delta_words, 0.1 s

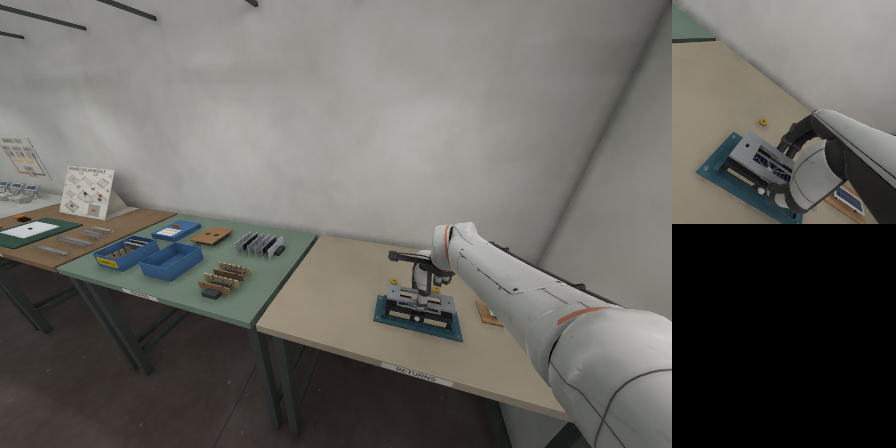R 248 483 497, 1 100 1, 28 -1 96, 55, tips 21 28 177, 33 104 178, 9 104 178, -14 60 80, -31 59 72. Base. Camera 576, 0 45 89, 100 0 0

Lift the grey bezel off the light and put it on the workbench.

R right 2 up 6 away 4 close 14t501515498i499493499m500492498r500500500l501500500
